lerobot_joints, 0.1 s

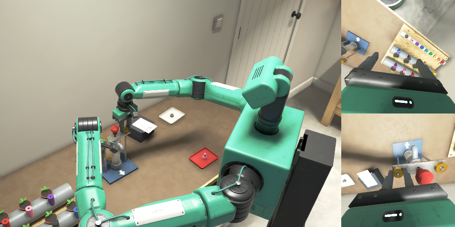R joints 71 27 -69 82 71 -99 71, 671 -147 232, 0 0 -100, 36 93 0, 28. L joints 91 47 -82 103 92 -98 55, 585 241 351, 0 0 -100, 0 100 0, 110. Torso joints 721. Base. Camera 14 989 1346, 28 -74 -61, -91 -41 7
{"right_j1.pos": 71.0, "right_j2.pos": 27.2, "right_j3.pos": -68.7, "right_j4.pos": 82.0, "right_j5.pos": 71.3, "right_j6.pos": -99.3, "right_j7.pos": 71.4, "right_grip.pos": 26, "left_j1.pos": 90.7, "left_j2.pos": 47.4, "left_j3.pos": -81.9, "left_j4.pos": 102.7, "left_j5.pos": 92.3, "left_j6.pos": -98.2, "left_j7.pos": 55.5, "left_grip.pos": 100, "t1.pos": 720.9, "forward.pos": 0.0, "left.pos": 0.0, "turn_left.pos": 0.0}

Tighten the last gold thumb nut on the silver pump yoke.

{"right_j1.pos": 69.5, "right_j2.pos": 26.4, "right_j3.pos": -66.4, "right_j4.pos": 81.7, "right_j5.pos": 69.4, "right_j6.pos": -100.9, "right_j7.pos": 99.2, "right_grip.pos": 0, "left_j1.pos": 90.6, "left_j2.pos": 47.4, "left_j3.pos": -82.0, "left_j4.pos": 102.7, "left_j5.pos": 92.2, "left_j6.pos": -98.1, "left_j7.pos": 55.4, "left_grip.pos": 100, "t1.pos": 721.8, "forward.pos": 0.0, "left.pos": 0.1, "turn_left.pos": 0.0}
